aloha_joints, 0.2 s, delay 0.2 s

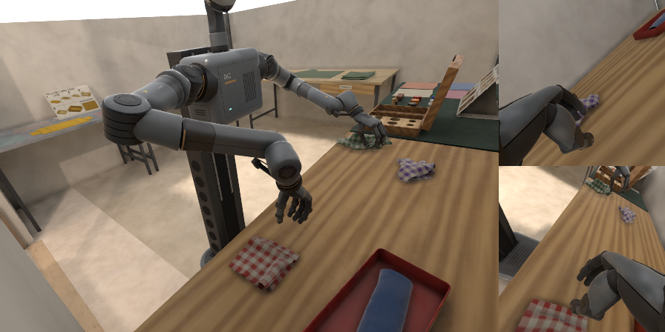R joints 52 80 -72 120 94 -55 -29, 443 -230 894, -18 -26 -95, 20 94 -29, 36, tips 17 20 123, 26 73 124, 6 73 124, -15 73 121. L joints -16 67 -11 119 39 -29 24, 515 360 904, 24 -7 -97, -94 23 -25, 35, tips 17 -21 124, 26 -72 124, 6 -72 124, -15 -73 121. Torso joints 705. Base. Camera 749 -716 1379, -58 66 -47, 78 61 -11
[-0.287, 1.163, -0.186, 2.071, 0.674, -0.507, 0.427, 0.36, 0.017, -0.021, 0.124, 0.026, -0.072, 0.124, 0.006, -0.072, 0.124, -0.015, -0.073, 0.121, 0.911, 1.398, -1.260, 2.097, 1.642, -0.959, -0.509, 0.38, 0.017, 0.020, 0.123, 0.026, 0.073, 0.124, 0.006, 0.073, 0.124, -0.015, 0.073, 0.121, 0.705, 0.000, 0.000, 0.000]

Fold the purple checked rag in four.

[-0.247, 1.167, -0.205, 2.001, 0.712, -0.451, 0.393, 0.37, 0.017, -0.021, 0.123, 0.026, -0.073, 0.124, 0.006, -0.073, 0.125, -0.015, -0.073, 0.121, 0.926, 1.344, -1.191, 1.986, 1.852, -0.980, -0.395, 0.38, 0.017, 0.020, 0.123, 0.026, 0.073, 0.124, 0.006, 0.073, 0.124, -0.015, 0.073, 0.121, 0.706, 0.000, 0.000, 0.000]
